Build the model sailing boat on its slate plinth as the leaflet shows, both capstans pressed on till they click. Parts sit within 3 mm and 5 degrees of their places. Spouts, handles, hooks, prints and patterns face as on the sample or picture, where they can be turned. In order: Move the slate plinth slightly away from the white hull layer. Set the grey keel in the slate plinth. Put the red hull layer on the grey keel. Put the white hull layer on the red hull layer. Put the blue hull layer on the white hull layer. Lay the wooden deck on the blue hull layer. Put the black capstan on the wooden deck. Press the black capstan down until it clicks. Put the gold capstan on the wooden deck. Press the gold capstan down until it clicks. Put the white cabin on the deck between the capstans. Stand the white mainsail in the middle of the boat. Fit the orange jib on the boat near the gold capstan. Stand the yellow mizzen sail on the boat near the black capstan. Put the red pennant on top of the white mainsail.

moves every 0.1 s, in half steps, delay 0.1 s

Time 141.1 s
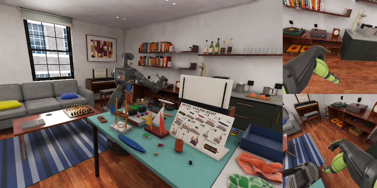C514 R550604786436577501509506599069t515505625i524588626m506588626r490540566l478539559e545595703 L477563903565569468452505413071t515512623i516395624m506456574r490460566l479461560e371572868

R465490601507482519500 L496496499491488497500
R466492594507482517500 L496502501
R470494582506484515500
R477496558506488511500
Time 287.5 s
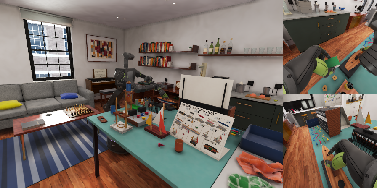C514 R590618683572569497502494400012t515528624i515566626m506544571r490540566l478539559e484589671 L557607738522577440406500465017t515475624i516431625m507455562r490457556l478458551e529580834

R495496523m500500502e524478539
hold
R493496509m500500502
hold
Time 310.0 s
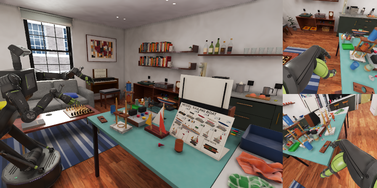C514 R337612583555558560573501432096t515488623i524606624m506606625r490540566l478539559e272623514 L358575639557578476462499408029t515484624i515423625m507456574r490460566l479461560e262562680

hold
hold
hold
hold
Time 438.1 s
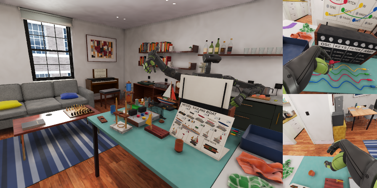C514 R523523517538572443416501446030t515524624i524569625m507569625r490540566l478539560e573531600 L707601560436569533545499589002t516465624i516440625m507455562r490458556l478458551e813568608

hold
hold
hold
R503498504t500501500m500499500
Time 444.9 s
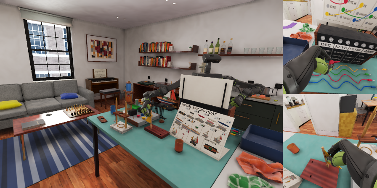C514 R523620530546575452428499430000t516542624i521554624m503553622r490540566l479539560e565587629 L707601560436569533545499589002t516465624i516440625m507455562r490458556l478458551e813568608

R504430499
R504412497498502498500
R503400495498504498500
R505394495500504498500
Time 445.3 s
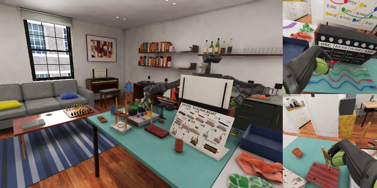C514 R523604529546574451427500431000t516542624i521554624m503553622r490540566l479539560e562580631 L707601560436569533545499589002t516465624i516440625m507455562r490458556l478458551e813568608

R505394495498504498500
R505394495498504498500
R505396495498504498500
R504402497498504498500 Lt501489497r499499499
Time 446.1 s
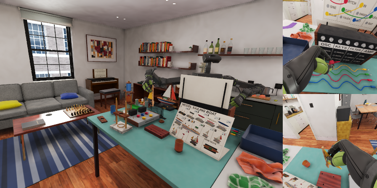C514 R524562526544572447423500436000t516542624i521554624m503553622r490540566l479539560e559562626 L707601560436569533545499589003t515465624i516440625m507455562r490457556l478458551e813568608

R505408493498504498500e524482423
R507398495498504498500e525460427
R507396495498504498500e527438437 Le500500500
R506396497498504498500
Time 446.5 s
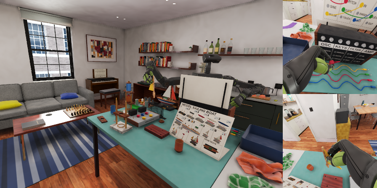C514 R525543523544571445421500439000t516542624i521554624m503553622r490540566l479539560e563557611 L707601560436569533545499589003t515465624i516440625m507455562r490457556l478458551e813568608

R505400495496504499500
R504412497
R504434499498504500500
R504458501
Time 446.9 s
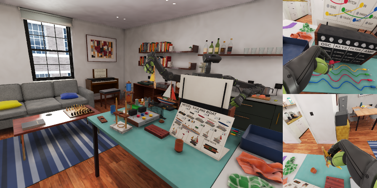C514 R525523522543570443420500440000t516542624i521554624m503553622r490540566l479539560e569540602 L707601560436569533545499589003t515465624i516440625m507455562r490457556l478458551e813568608

R502480502
hold
hold
hold
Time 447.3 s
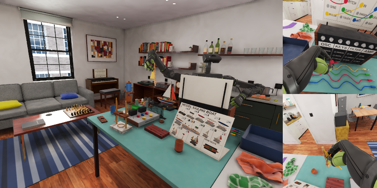C514 R525520522542570442419500441000t516542624i521554624m503553622r490540566l479539560e571534601 L707601560436569533545499589003t515465624i516440625m507455562r490457556l478458551e813568608

hold
B495503499
B486509499
R505492509 B476515498
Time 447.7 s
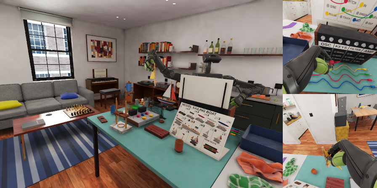C514 R525520522542570442419500442000t516542624i521554624m503553622r490540566l479539560e571535602 L707602560436569534545498589003t515465624i516440625m507455562r490457556l478458551e813568609

B466521496
B458526495
B452531495
B448534495
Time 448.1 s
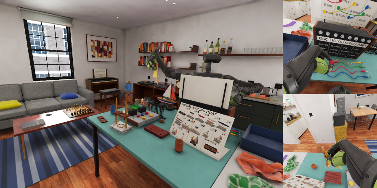C514 R533519542541570441418500442000t516542624i521554624m503553622r490540566l479539560e578535617 L716601577436569534546499589003t515465624i516440625m507455562r490457556l478458551e821567622

B445535494
B445534494
B446534494
B449532495
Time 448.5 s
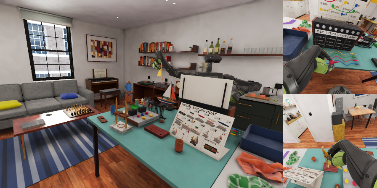C514 R546519569540570441417500444000t516542624i521554624m503553622r490540566l479539560e592534643 L728601601437569535548499588003t515465624i516440625m507455562r490457556l478458551e834568643

B454529495
B460525496
B469520497
B478514498
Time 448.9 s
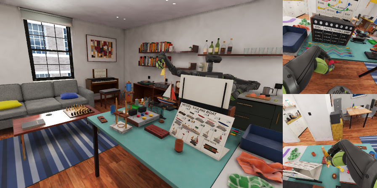C514 R556519591539569440416500445000t516542624i521554624m503553622r490540566l479539560e604534665 L739601621437569536549499587003t515465624i516440625m507455562r490457556l478458551e845568662

B488507498
B496500496
B497491487
B492481472
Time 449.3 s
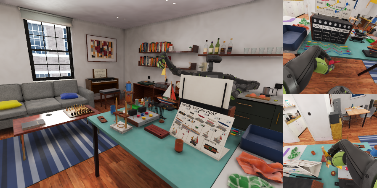C514 R557519597538570439416500446000t516542624i521554624m503553622r490540566l479539560e607534673 L741601625437569536550499587003t515465624i516440625m507455562r490457556l478458551e849568667

B485472457
B480465444
B477459436
B475455430
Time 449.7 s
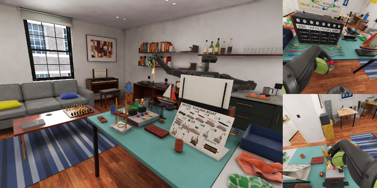C514 R528519629530570435409500458000t516542624i521554624m503553622r490540566l479539560e591534694 L714601631443569545561499579003t515465624i516440625m507455562r490457556l478458551e831568659

B475455430
B476457432
B479462440
B482468450
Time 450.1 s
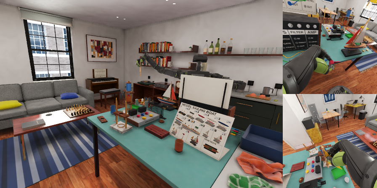C514 R494520685516569430402500478000t516542624i521554624m503553622r490540566l479539560e570534734 L676601648454569556576499564003t515465624i516440625m507455562r490457556l478458551e797568651

B487476462
B493486477
hold
hold
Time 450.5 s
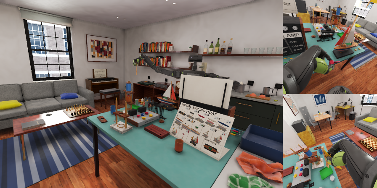C514 R483519714509569428401500488000t516542624i521554624m503553622r490540566l479539560e562535759 L661601659460569560582499557003t515465624i516440625m507455562r490457556l478458551e778568650

Lt501488496
hold
hold
hold
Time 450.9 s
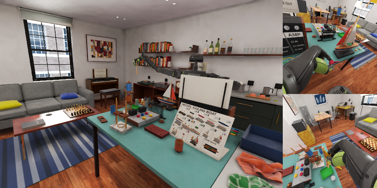C514 R484519711509570429401500487000t516542624i521554624m503553622r490540566l479539560e562534759 L662601657459569560582499557002t515465624i516440625m507455562r490457556l478458551e777568649

hold
hold
hold
R514504500500498500500 L497502507
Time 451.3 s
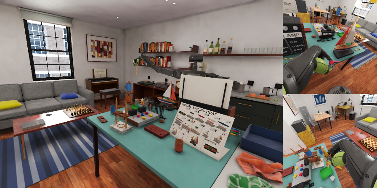C514 R483519712509570429401500488000t516542624i521554624m503553622r490540566l479539560e562534759 L661601658460569560582499557002t515465624i516440625m507455562r490457556l478458551e777568649

R525516502500494500500 L487506518
R543534503500490502500 L473516533
R563546502500484502500e488592554 L462524542
R571550501500482502500 L457526547
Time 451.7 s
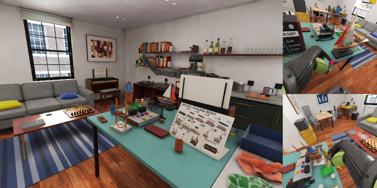C514 R490525712512570430402499482000t516542624i521554624m503553622r490540566l479539560e560544762 L657604662460569560582499557002t515465624i516440625m507455562r490457556l478458551e774569648

R569546499500482502500 L459524547500500502500
R566544496502482502500 L460524545
R568542493502482502500e510552537 L460524545
R568544495500482500500e509564509 L458526545
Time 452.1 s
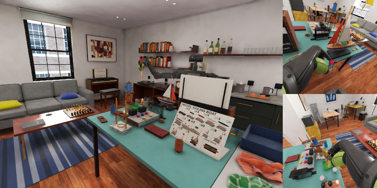C514 R504536711520571433405498470000t516542624i521554624m503553622r490540566l479539560e561559777 L647610673459569560582499557002t515465624i516440625m507455562r490457556l478458551e764576645

R568550495500482500500 L455528548500500500500
R576560496502480500500 L448532555
R585566497502478502500 L446534557500502502500
R587566499502476502500 L451530552
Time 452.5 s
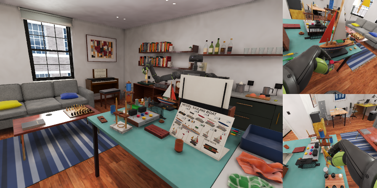C514 R520549710528572436410498458000t516542624i521554624m503553622r490540566l479539560e564574778 L636617684460568561583499556002t515465624i516440625m507455562r490457556l478458551e751586646

R589568498502476502500 L462522544
R590568496502476502500e537574506 L476514530e463524510
R588566494500476502500e540562524 L488506516
R588566494502476500500e543558532 L497502507
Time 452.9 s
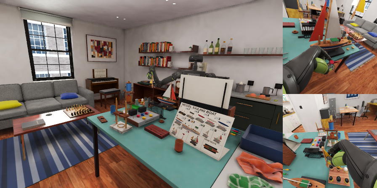C514 R539564710537573443418496443000t516542624i521554624m503553622r490540566l479539560e571592777 L628622692460568561583499556002t515465624i516440625m507455562r490457556l478458551e741595649

R587566497502478500500e546556521
R588568496502478502500
R580566496500478502500
R566568496500482502500
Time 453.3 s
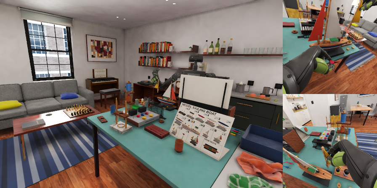C514 R558579709544574450428496430000t516542624i521554624m503553622r490540566l479539560e581605782 L628622692459568561583499556002t515465624i516440625m507455562r490457556l478458551e739596650

R548560499502486500500
R524546500
R508528501500498500500
hold
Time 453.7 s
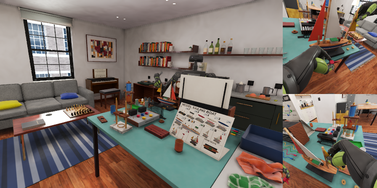C514 R566591709548574454434496425000t516542624i521554624m503553622r490540566l479539560e591614783 L628622692459568561583499556002t515465624i516440625m507455562r490457556l478458551e739596650

hold
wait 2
R502498502
L500496502
hold
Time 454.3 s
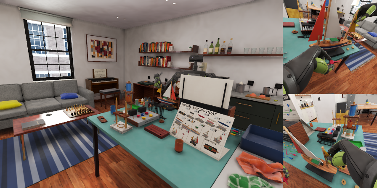C514 R566592709548574454434496425000t516542624i521554624m503552622r490540566l479539560e593615784 L628622692459568561583499556002t515465624i516440625m507455562r490457556l478458551e739596650

L500496500
hold
hold
R504502497
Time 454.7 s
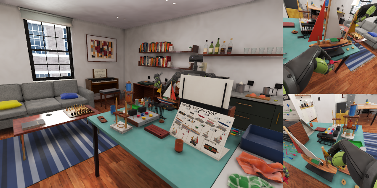C514 R566592709548574454434496425000t516542624i521554624m503553622r490540566l479539560e593615784 L627622692459568561583499556002t515465624i516440625m507455562r490457556l478458551e739596649

R505506493
R507510495498500502500
R506508497
R504504499
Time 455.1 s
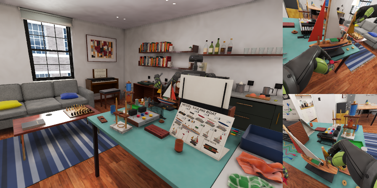C514 R566594707548574453434495425000t516542624i521554624m503552622r490540566l479539560e594616783 L627622692459568561583499556002t515465624i516440625m507455562r490457556l478458551e739596649

hold
L502498502
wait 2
R502498502
R502500502
R502502502
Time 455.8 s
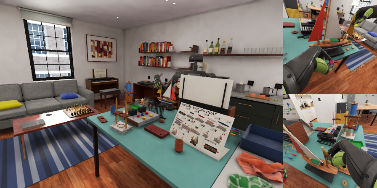C514 R566595707548575453434495425000t516542624i521554624m503553622r490540566l479539560e595617783 L627622692459568561583499556002t515465624i516440625m507455562r490457556l478458551e739596650

R502502502
R502502502
R504502501
hold
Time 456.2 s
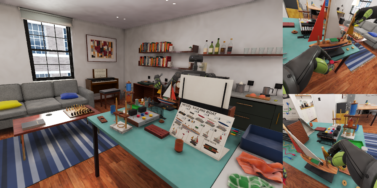C514 R566596707548575453434495425000t516542624i521554624m503553622r490540566l479539560e595617784 L627622692459568561583499556002t515465624i516440625m507455562r490457556l478458551e739596650

hold
R502498500
hold
hold
hold
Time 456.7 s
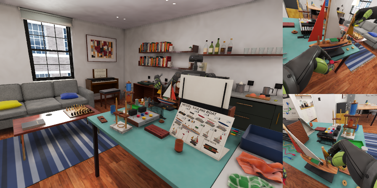C514 R566596707548575453434495425000t516542624i521554624m503552622r490540566l479539560e596617784 L627622692459568561583499556002t515465624i516440625m507455562r490457556l478458551e739596650

Rt500507498i502501501m503503502r500500499l500500499
Rt501517493i501496499m502499500r500500497l500500497
Rt502525487i500491496m502494497l501500497
R502498502500498500500t502524488i498489495m500490495r500500497
R504498501i498488495m499489495r500500497l501501498
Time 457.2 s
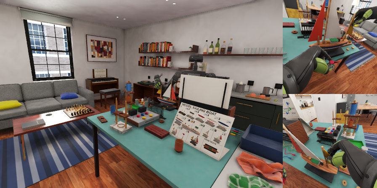C514 R566596707548575454434495425000t517544623i523556624m506555623r490540564l479539557e596617784 L627622692459568561583499556002t515465624i516440625m507455562r490457556l478458551e739596650

R504498501l501500498
Rt502523489r500500497l500500498
R502500502r500500497l500500498
R502502500
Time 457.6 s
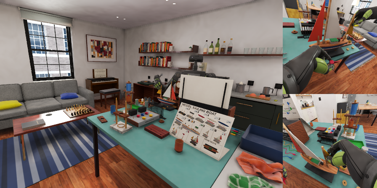C514 R566596707548575454435495424000t517544623i524556624m505554623r491540561l479539555e596617784 L627622692459568561583499556002t515465624i516440625m507455562r490457556l478458551e739596650

R502504500r500501497l500501498
R504506499
R504508501
R504508501m501490494r499501499l500501499
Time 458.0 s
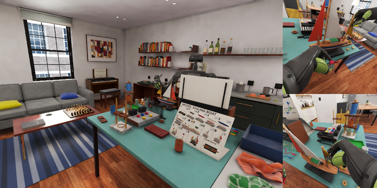C514 R566597707548575454435495424000t517544623i524556624m505554623r491541557l479540552e596617784 L627622692459568561583499556002t515465624i516440625m507455562r490457556l478458551e739596650

R502510502
R502510500
R504510499i497488495r500501499l500501499
R504510499
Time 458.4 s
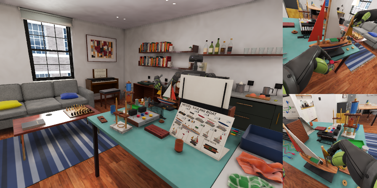C514 R566599707548575454435495425000t518544623i524556624m507554623r490541557l478541552e597618784 L627622692459568561583499556002t515465624i516440625m507455562r490457556l478458551e739596650

R504510501
R504508501
hold
hold
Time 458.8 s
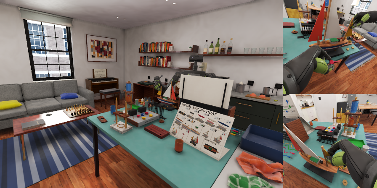C514 R566601707548574454435495424000t518544623i523556624m507554623r490542556l478542551e599619784 L627622692459568561583499556002t515465624i516440625m507455562r490457556l478458551e739596650

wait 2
R502502502t502523489m498489494r500501500
R503504504500502500500
R503504504
R504504501500500500500
hold
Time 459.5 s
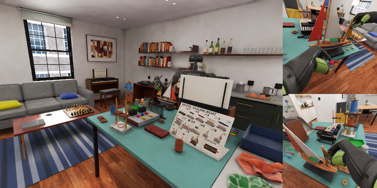C514 R566601708547574453434495425000t518544623i523556624m505554623r490543556l478542551e600619785 L627622692459568561583499556002t515465624i516440625m507455562r490457556l478458551e739596650

hold
R502500500t501517493i499491497m500492496
R502498500t500506498i500497499m500497499
Rt500499500i500501500m500501500
